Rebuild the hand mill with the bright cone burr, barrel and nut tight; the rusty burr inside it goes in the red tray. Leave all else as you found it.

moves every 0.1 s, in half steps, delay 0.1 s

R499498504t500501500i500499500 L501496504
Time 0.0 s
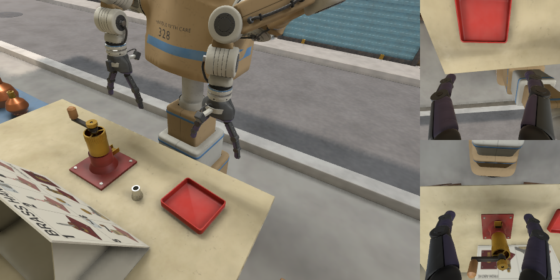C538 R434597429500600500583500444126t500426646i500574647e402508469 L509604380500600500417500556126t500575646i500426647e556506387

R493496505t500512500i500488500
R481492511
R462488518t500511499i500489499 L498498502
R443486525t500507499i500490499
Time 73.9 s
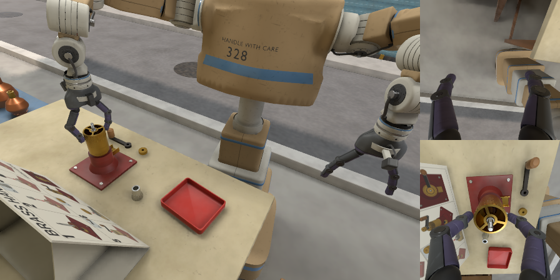C538 R421606391500600500559500581062t500460646i500539647e418520442 L597604349500600500406500534126t500575646i500426647e641506367

Rt500505500i500495500
Rt500505500i500501500
Rt500508499i500488498
Rt500516496i500475494
Rt500522494i500465489
hold
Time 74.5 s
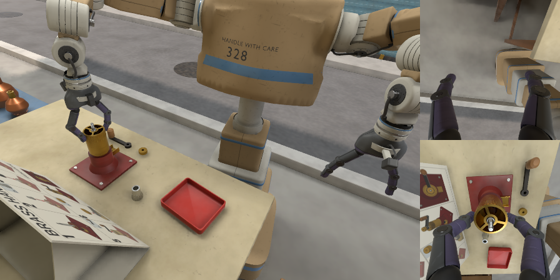C538 R421606391500600500558500581053t500466646i500536646e418520442 L597604349500600500406500534126t500575646i500426647e641506367

R504496502500478500500t500523493i500465489
R502496501500436500500
R502494501500404500500i500466489e508486493
R501494503500390500500
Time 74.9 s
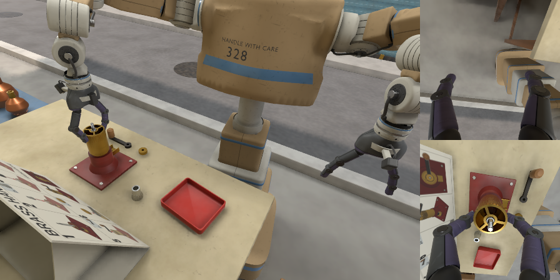C538 R421606391500600500532500595051t500467646i500534646e418520442 L597604349500600500406500534126t500575646i500426647e641506367

R501494503500392500500
R501492503500390500500
R501492503499390502500
R501492503499392502500
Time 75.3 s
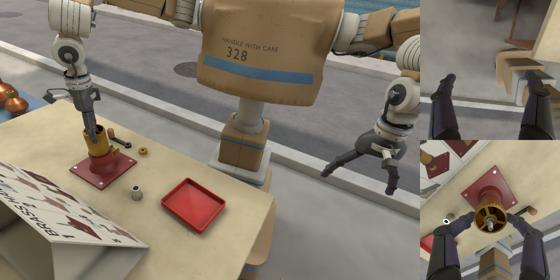C538 R421606391500600500455500589051t500467646i500534646e419517441 L597604349500600500406500534126t500575646i500426647e641506367

R501492503500392500500
R501490503500390500500e504496495
R501490503500390500500e501500498
R501490503500392500500
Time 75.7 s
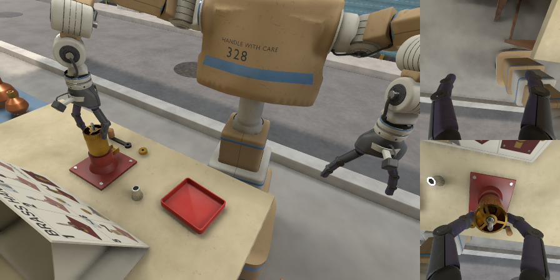C538 R421606391500600500409500541051t500467646i500534646e420515441 L597604349500600500406500534126t500575646i500426647e641506367

R501492503500414500500
R501496503500454500500
hold
hold
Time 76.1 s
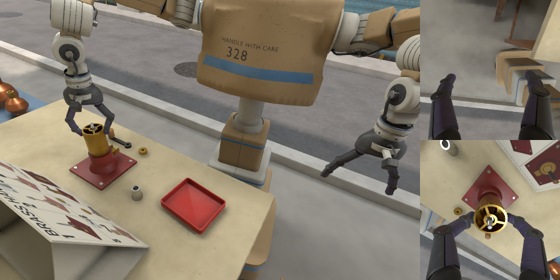C538 R421605391500600500402500483051t500467646i500534646e420514441 L597604349500600500406500534126t500575646i500426647e641506367

R501488503
R501476503
R501456503
R502438501500504500500
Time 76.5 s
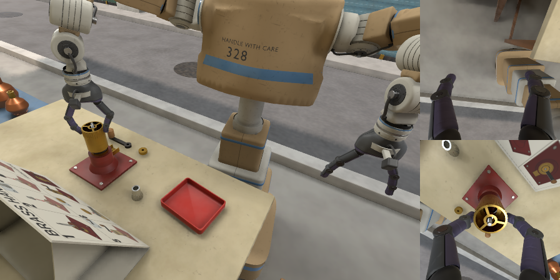C538 R421603391500600500401500483051t500467646i500534646e420513442 L597604349500600500406500534126t500575646i500426647e641506367

R502420501500518500500
R502412501500536500500e521456503
R503414504500554500500e526452502
R500420504500568500500e527454500
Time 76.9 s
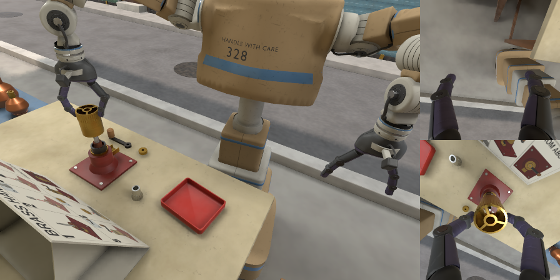C538 R421587391500600500400500501051t500467646i500534646e422506444 L597604349500600500406500534126t500575646i500426647e641506367

R486434511500572500500e521466503
R467452522502574501500e507482508
R444492537500574500500e485508517
R429534545500574500500e468532524
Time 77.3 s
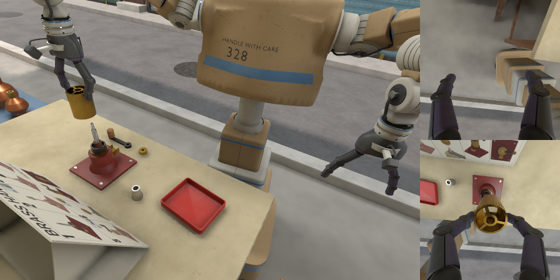C538 R416575393500600499414500551051t500467646i500534646e425499447 L598604349500600500406500534126t500575646i500426647e641506367

R430572544500574500500e461552521
R441592538502574501500e463560516
R451602532502574501500e466570510
R455604529499574502500e470572507
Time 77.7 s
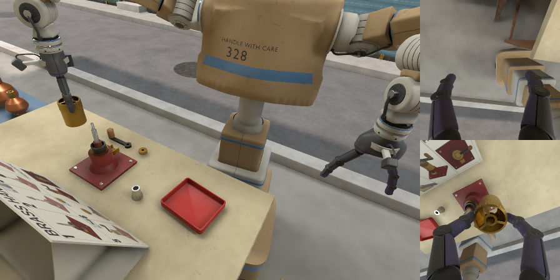C538 R404589401501600500447500585051t500467646i500534646e418508452 L597603349500600500406500534126t500575646i500426647e641506367

R460600527499568502500e477566507
R463598526499562502500e483562503
R475582519499546502500e489560495
R486566511499530502500
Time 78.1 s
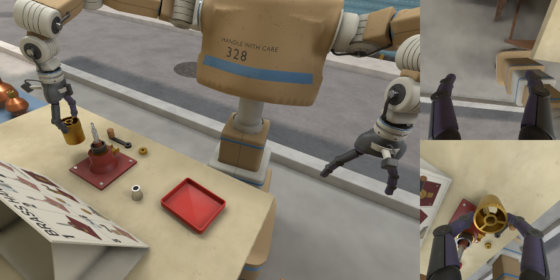C538 R394613407501600500499500600051t500467646i500534646e412522454 L597604349500600500406500534126t500575646i500426647e641506367

R496552505499514502500
R502544501
R504526500497500501500e500526496
R504510502e499522502
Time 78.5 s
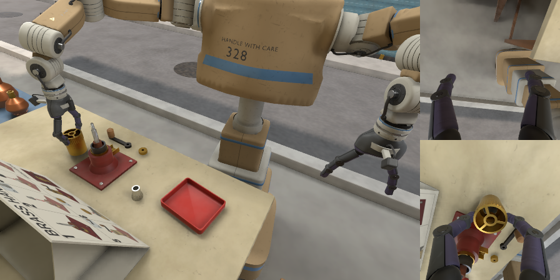C538 R392625408500600501509499600051t500467646i500534646e412530453 L597604349500600500406500534126t500575646i500426647e641506367

hold
hold
hold
hold
R502498501t500517496i500474493
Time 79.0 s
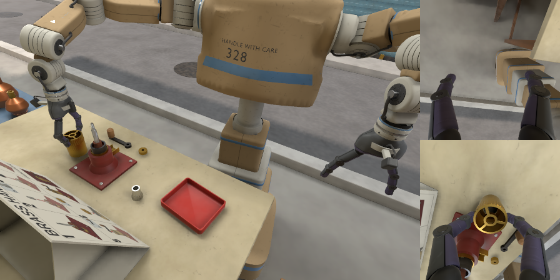C538 R392626408500600500509500600051t500467646i500534646e411532454 L597603349500600500406500534126t500575646i500426647e642506367

Rt500506499i500491499
Rt500499500i500501500
R504496502t500497500i500503500
R504488502t500495500i500504500
R501480503t500491500i500507500
R501464503
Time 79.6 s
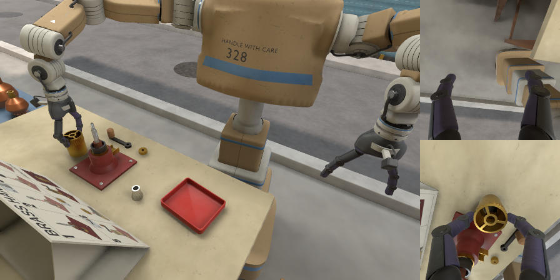C538 R392625408500600500509500600058t500464646i500538646e411532454 L597604349500600500406500534126t500575646i500426647e641506367

R504450502t500496500i500503500
R510436498
R516424494
R530408484e512446488
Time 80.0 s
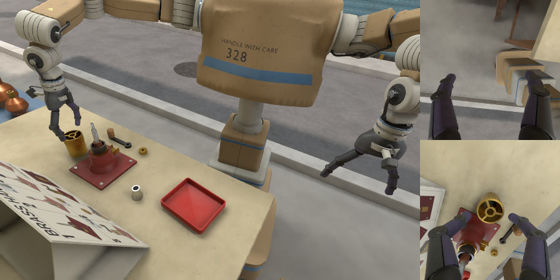C538 R393616408500600499509501600069t500457646i500543647e411528456 L597604349500600500406500534126t500575646i500426647e641506367

R545394475e521428479
R560392469e530422470
R571406463e537428465
R586442455e538446454
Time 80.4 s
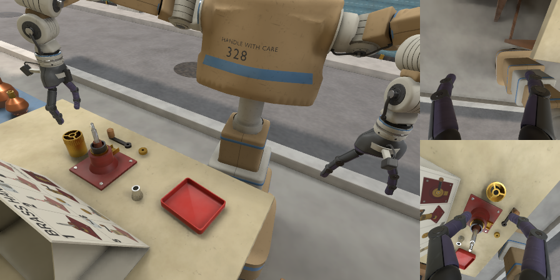C538 R401596403500600499509501600069t500457646i500543647e414515454 L597604349500600500406500534126t500575646i500426647e641506367

R596476449e535470446
R578512458e525496450
R552534472
R524544487
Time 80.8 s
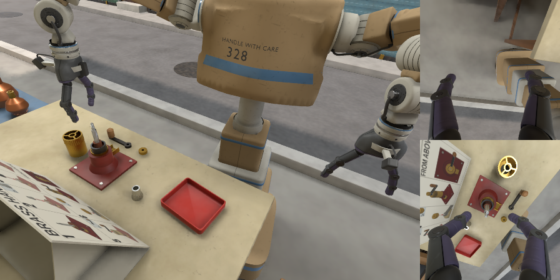C538 R418590393499600500509500600069t500457646i500543647e421508446 L598604349500600500406500534126t500575646i500426647e641506367

R507548499
R503556504
R501562503
R501558503
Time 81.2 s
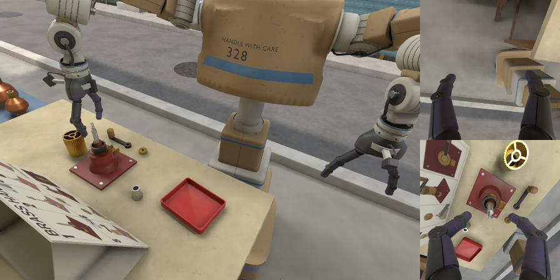C538 R421600391500600500509500600069t500457646i500543647e420513442 L597604349500600500406500534126t500575646i500426647e641506367

R501550503
R501534503
R501518503
R501506503
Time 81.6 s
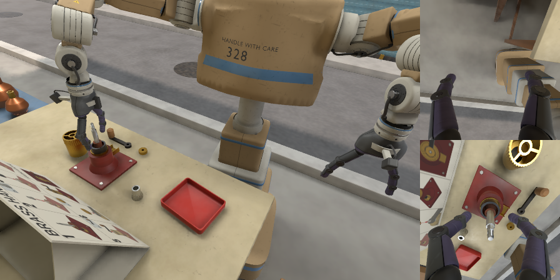C538 R421611391500600500509500600069t500457646i500543647e419519441 L597604349500600500406500534126t500575646i500426647e641506367

hold
hold
hold
R502508501t500505500i500495500
R501518503
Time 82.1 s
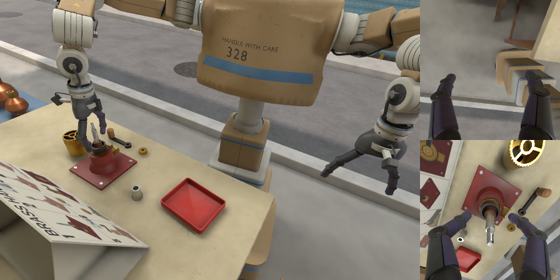C538 R421613391500600500509500600069t500457646i500543647e419520441 L597604349500600500406500534126t500575646i500426647e641506367

R501522503t500505500i500495500
R501518503t500505500i500495500e499522493
R501512503t500505500i500495500e498524495
R501506503t500505500i500495500e500516496
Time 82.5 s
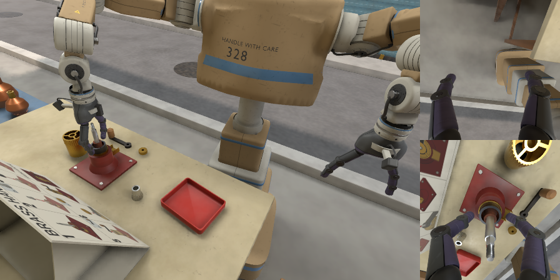C538 R421617391500600500509500600058t500463646i500537647e418523440 L597604349500600500406500534126t500575646i500426647e641506367

Rt500505500i500495500e500512496
Rt500505500i500495500
R501498503t500505500i500495500
Rt500505500i500495500
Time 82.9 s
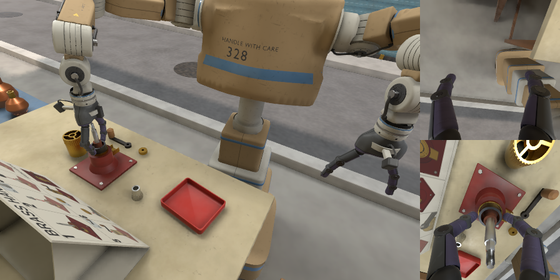C538 R421618391500600500509500600046t500469646i500532647e418525440 L597603349500600500406500534126t500575646i500426647e641506367

Rt500505500i500495500
Rt500502500i500499500
Rt500503499i500494499
Rt500507498i500489497
Rt500510497i500484495
R501496503i500485496
R501488503t500510497i500485496
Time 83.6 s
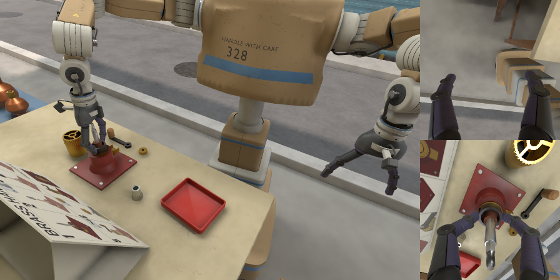C538 R421618391500600500509500600038t500473646i500527646e418525440 L597604349500600500406500534126t500575646i500426647e641506367

R501476503
R504454502
R504432502e507462503
R504412502e512450503
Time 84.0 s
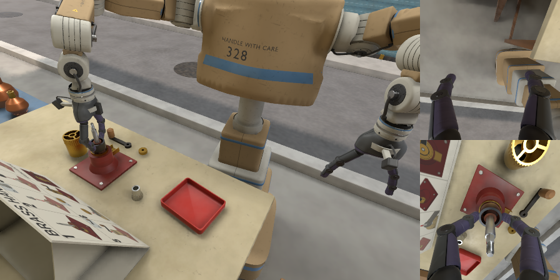C538 R421615391500600500509500600037t500473646i500527646e418523441 L597604349500600500406500534126t500575646i500426647e641506367

R501404503e516444503
R501408503e520444501
R505414503e525442499
R522430500e528450493
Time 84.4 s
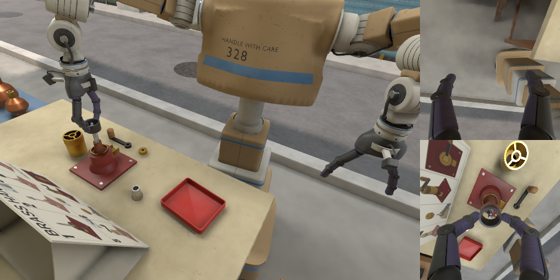C538 R421596391500600499509501600037t500473646i500527646e420512444 L597604349500600500406500534126t500575646i500426647e641506367

R544450497
R572488493
R594528490
R594566490
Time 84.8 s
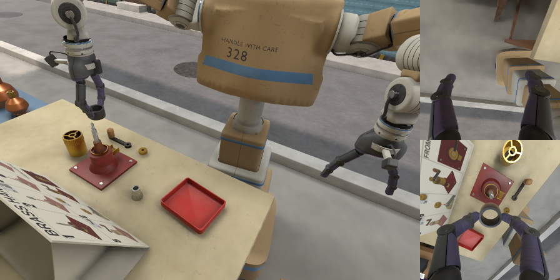C538 R429586390500600499509501600037t500473646i500527646e424504443 L597604349500600500406500534126t500575646i500426647e641506367

R580588492
R567604495
R560610496
R550612498
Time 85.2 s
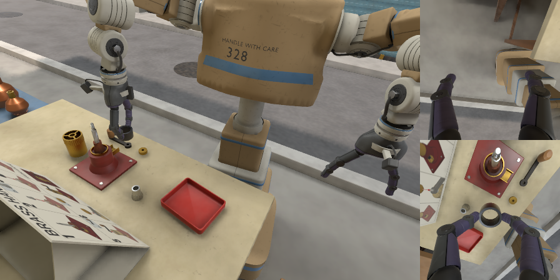C538 R446603387499600500509500600037t500473646i500527646e426513433 L598604349500600500406500534126t500575646i500426647e641506367

R541606498
R527592500
R515576501
R506554501
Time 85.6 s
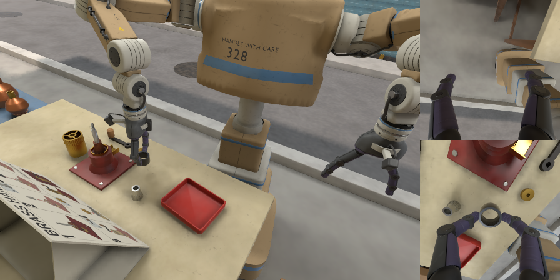C538 R455624386500600501509500600037t500473646i500527646e429527424 L598604349500600500406500534126t500575646i500426647e641506367

R501540503
R499522502
R499508502
hold
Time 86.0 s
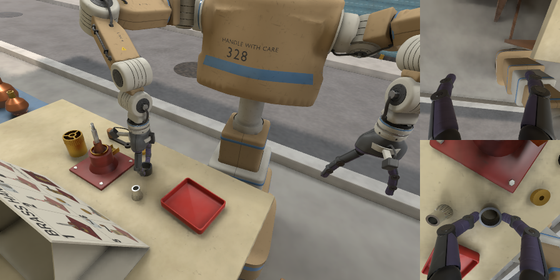C538 R456635386500600500509500600037t500473646i500527646e430533422 L598604349500600500406500534126t500575646i500426647e641506367

hold
R499498502
hold
Rt500508498i500489497
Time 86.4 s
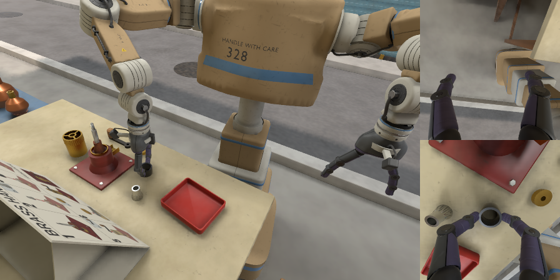C538 R456636386500600500509500600037t500473646i500527646e430534422 L598604349500600500406500534126t500575646i500426647e641506367

Rt500503499i500496499
Rt500499500i500501500
R501496503t500497500i500503500
Rt500495500i500505500
R501490503t500492500i500507500
R501484503t500494500i500505500
R501474503
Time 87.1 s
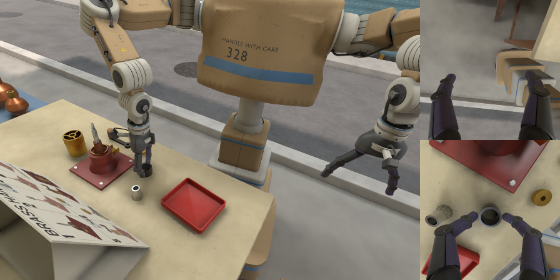C538 R456635386500600500509500600048t500468646i500532646e430533422 L598604349500600500406500534126t500575646i500426647e641506367

R498464504
R494446504
R488430503
R476408504e490440524
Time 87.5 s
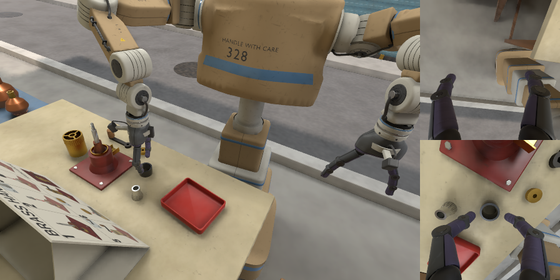C538 R456630386500600500508500600054t500465646i500535646e429529424 L598604349500600500406500534126t500575646i500426647e641506367

R463394507e489434532
R455388509e487434540
R449390509e491440540
R439392510e496444540
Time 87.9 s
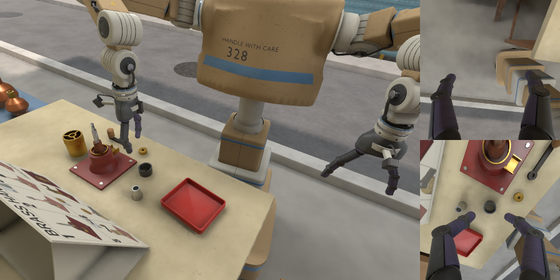C538 R449608387500600499509501600054t500465646i500535646e426516432 L598604349500600500406500534126t500575646i500426647e641506367

R430404511e501444538
R413440513e499462530
R400474514
R416512513
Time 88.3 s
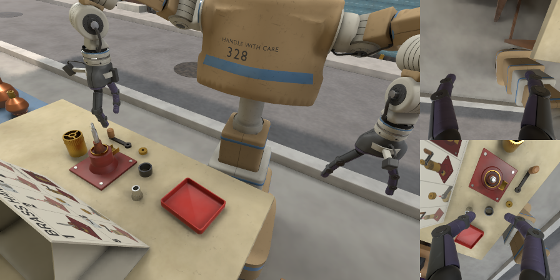C538 R434589389500600499509501600054t500465646i500535646e424505441 L598604349500600500406500534126t500575646i500426647e641506367

R445534509
R473552505
R494560504
R501564503
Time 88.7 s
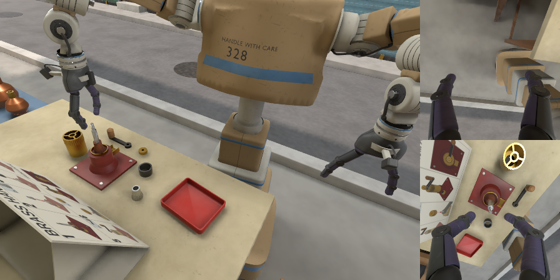C538 R421595391501600500509500600054t500465646i500535646e421509443 L597604349500600500406500534126t500575646i500426647e641506367

R503560504
R501544503
R501526503e497524492
R501510503e498518495
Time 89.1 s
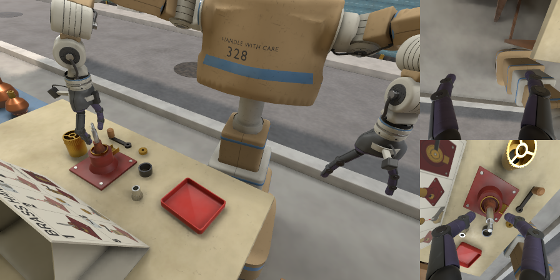C538 R421608391500600500509500600054t500465646i500535646e420516441 L597604349500600500406500534126t500575646i500426647e641506367

hold
hold
R502498501
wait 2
R501508503t500504500i500495500
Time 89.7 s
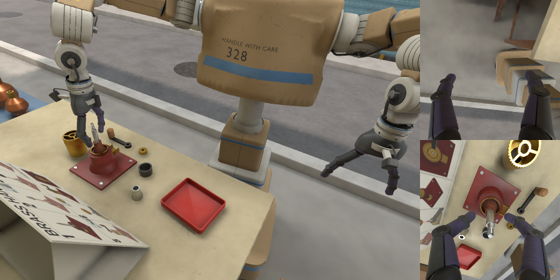C538 R421610391500600500509500600054t500465646i500535646e419518441 L597604349500600500406500534126t500575646i500426647e641506367

R503520504
R501524503t500505500
R502518501t500504500i500495500
R502512501t500504500i500495500e499520493
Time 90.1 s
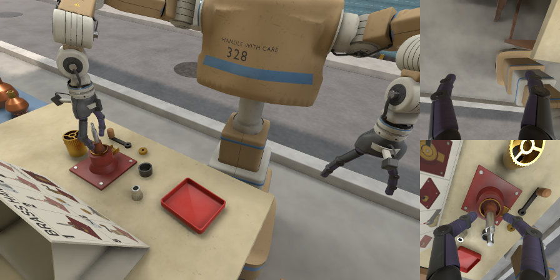C538 R421613391500600500509500600046t500468646i500531646e419520440 L597604349500600500406500534126t500575646i500426647e641506367

R501506503t500504500e498520495
Rt500504500i500496500
Rt500504500i500496500
Rt500504500i500496500
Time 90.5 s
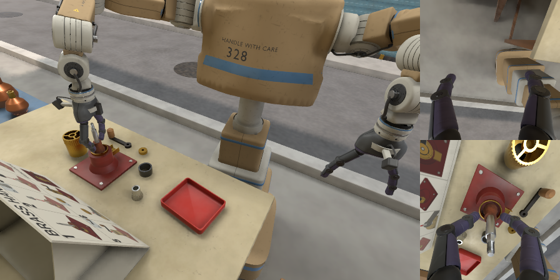C538 R421615391500600500509500600036t500473646i500526646e418523440 L597604349500600500406500534126t500575646i500426647e641506367

Rt500504500i500496500
Rt500504500i500496500
Rt500504500i500496500
Rt500504500i500496500
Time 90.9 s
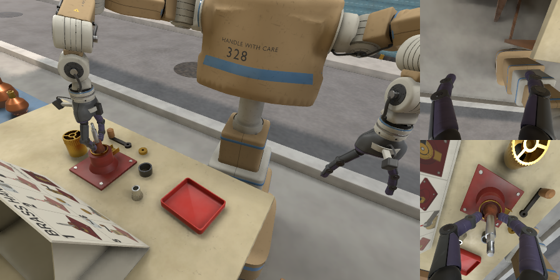C538 R421615391500600500509500600027t500478646i500522646e418523440 L597604349500600500406500534126t500575646i500426647e641506367

Rt500504500i500496500
Rt500504500i500496500
Rt500499500i500499500
Rt500503499i500495498
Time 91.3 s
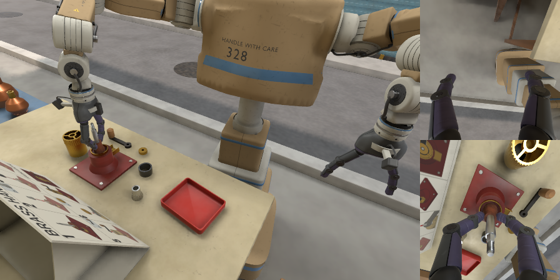C538 R421615391500600500509500600020t500482646i500519647e418523440 L597604349500600500406500534126t500575646i500426647e641506367

R501496503t500506497i500490496
R502488501t500509497i500488495
R502476501
R502454501
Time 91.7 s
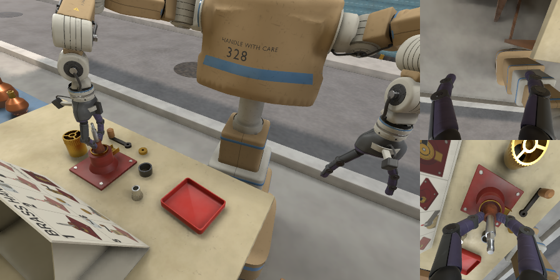C538 R421615391500600500509500600018t500483645i500517646e418522441 L597604349500600500406500534126t500575646i500426647e641506367

R501434503
R503416504i500488496e512454503
R503406504e517446502
R502404501e522444500
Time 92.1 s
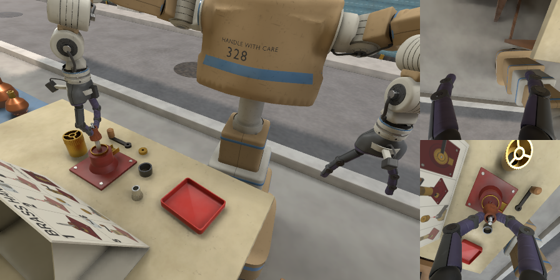C538 R421603391500600499509501600017t500483645i500517646e419516443 L597604349500600500406500534126t500575646i500426647e641506367

R504414500e528444498
R518430495e531450491
R535450488e532464480
R563488475
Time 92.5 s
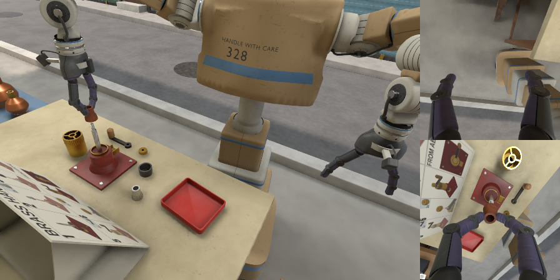C538 R423584390500600499509501600017t500483645i500517646e423504444 L597604349500600500406500534126t500575646i500426647e641506367

R588520461
R597544456
R599552457
R597554460
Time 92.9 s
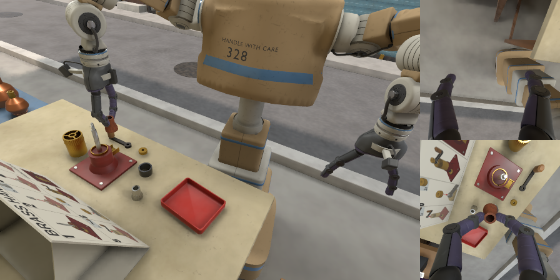C538 R441589381499600500509500600017t500483645i500517646e429504434 L598604349500600500406500534126t500575646i500426647e641506367

R595552460
R595552460
R593552459
R596554458
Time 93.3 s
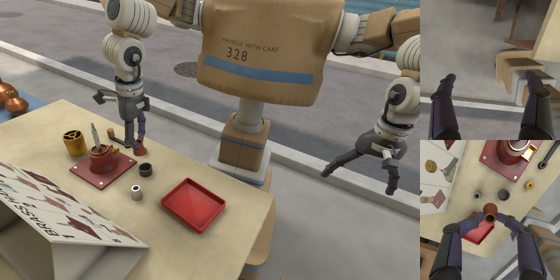C538 R461601372500600500509500600017t500483645i500517646e439511421 L598604349500600500406500534126t500575646i500426647e641506367

R596556458
R593554459
R591552460
R575550470
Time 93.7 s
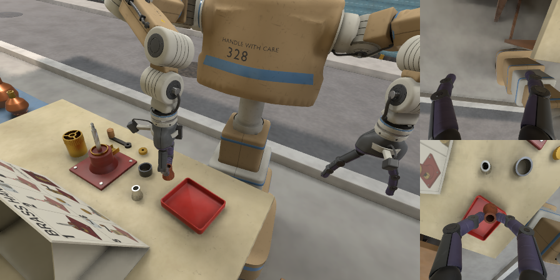C538 R481613362500600501509499600017t500483645i500517646e455520408 L598604349500600500406500534126t500575646i500426647e641506367

R555548478
R528536489
R511524496
R502512501
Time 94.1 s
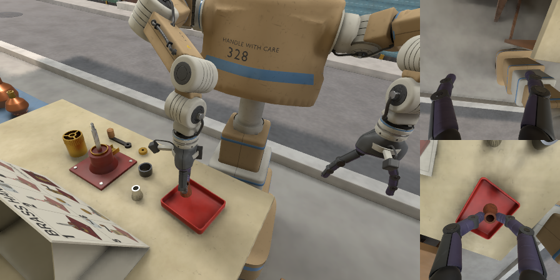C538 R491623357500600500509500600017t500483645i500517646e469529403 L598604349500600500406500534126t500575646i500426647e641506367

hold
hold
hold
hold
hold
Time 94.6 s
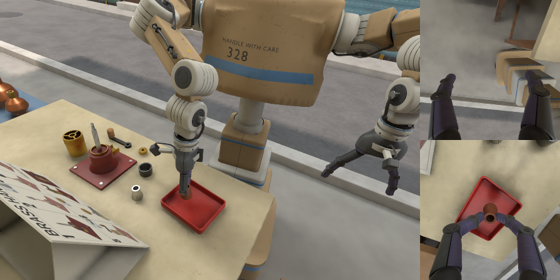C538 R491624357500600500509500600017t500483645i500517646e469531403 L598604349500600500406500534126t500575646i500426647e641506367

R496498505
hold
R496496505
hold
hold
